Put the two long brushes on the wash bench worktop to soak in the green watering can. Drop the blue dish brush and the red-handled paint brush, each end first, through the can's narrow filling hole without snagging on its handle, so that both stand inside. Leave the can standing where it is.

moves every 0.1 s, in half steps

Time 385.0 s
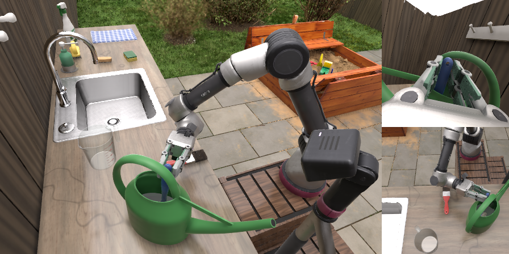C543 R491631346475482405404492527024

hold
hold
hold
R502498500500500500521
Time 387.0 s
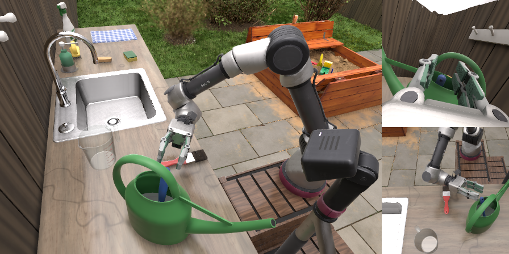C543 R492629357482488402403484520045

R506512519525480523500
R506514519525480523500
R504514518525480523500
R504516520525480523500
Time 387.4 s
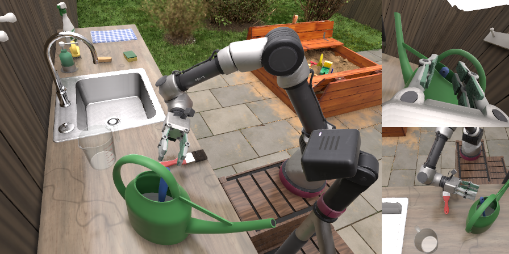C543 R493632361497503400406467502045

R504514518525478523500
R502514518525478523500
R502514518525480523500
R502516518525480523500
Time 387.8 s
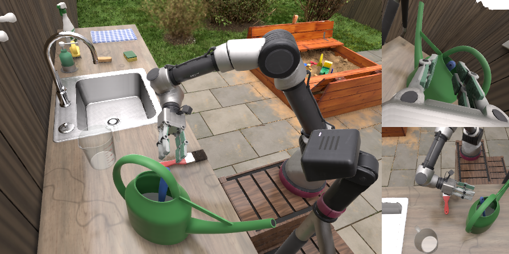C543 R493636366510521403414453481045

R502516516525480523500
R500516516525478523500
R500514518525478523500
R500516520525478523500
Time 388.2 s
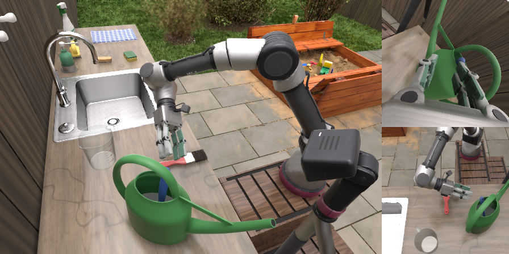C543 R493639370519540410427445460045

R500516518525480521500
R498516518525480521500
R498518520525478523500
R498518520525478523500
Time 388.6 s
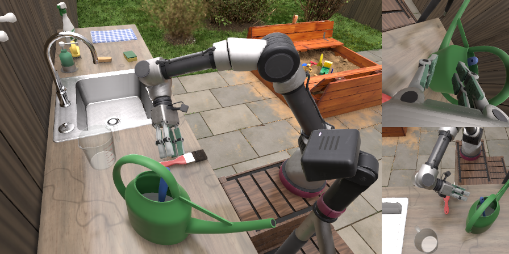C543 R492643374524558422443443441045

R496518521525478521500
R494518521525478521500
R494522521525476521500
R494522519525476521500
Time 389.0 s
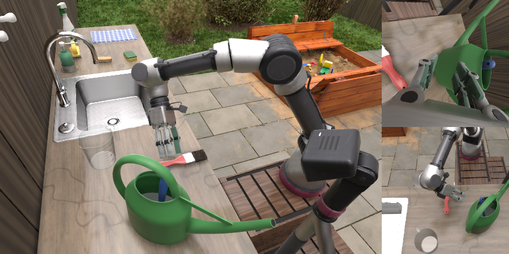C543 R490648379526573437463447423045

R492524521525478521500
R492526519525478521500
R492528519525476521500
R490530519525476521500
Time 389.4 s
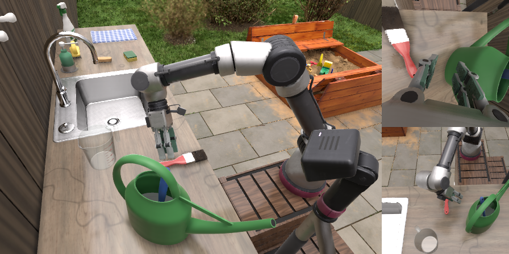C543 R488654383523586455484457411045

R491532521525476521500
R491532521525476521500
R491532521527476521500
R489532524527476521500
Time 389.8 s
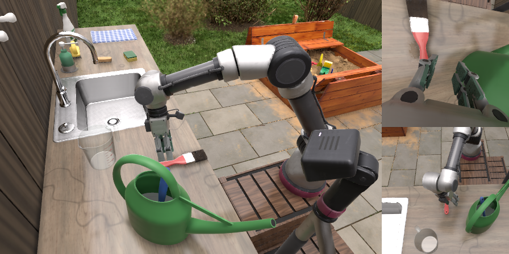C543 R485661388516595474505473404045

R489534522525474519500
R489536522525474519500
R491538521523476519500
R490540517520478518500
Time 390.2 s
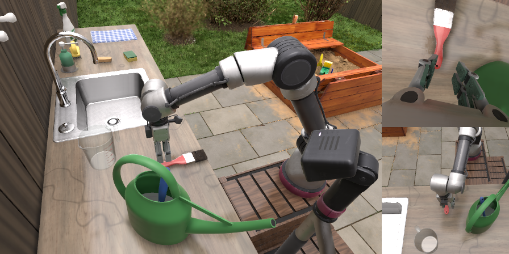C543 R482668393507599492525490404045

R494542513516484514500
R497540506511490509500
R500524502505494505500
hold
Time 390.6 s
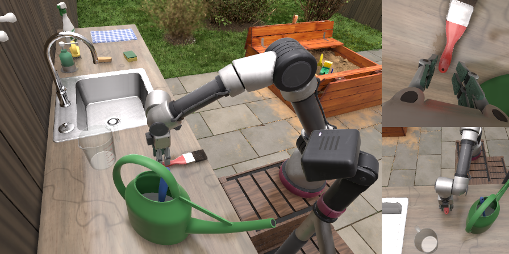C543 R481676395500600500535500406045

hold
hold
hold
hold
